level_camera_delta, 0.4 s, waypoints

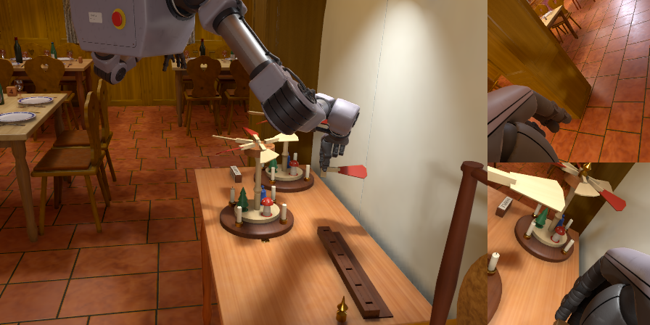R 264 476 1264, -6 100 3, 9 -2 100, 7, tips 15 34 124, 21 56 126, 5 56 125, -12 42 56, -28 40 51. L -296 278 1912, 0 100 0, -57 0 -82, 96, tips 15 12 123, 26 -105 124, 5 -106 125, -16 -106 122, -40 -102 103. Base. Camera 1526, 1 35 94, 100 -3 0

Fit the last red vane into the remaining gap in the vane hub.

R489441543501509499493t505533485i499482492m500483491r500500500l500500500 L500500500 B500500500
